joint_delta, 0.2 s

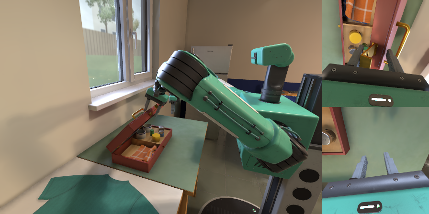R joints 113 49 -103 107 -74 90 -131, 548 -237 142, -1 0 -100, 15 -99 0, 40. L joints 129 23 -111 101 -76 73 -18, 596 55 228, 36 -1 -93, 93 -1 36, 55. Torso joints 459. Base. Camera 290 775 516, 31 -90 -31, -94 -33 2

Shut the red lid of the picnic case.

R501500500501500501500500 L535511479615430460612494 B500500500
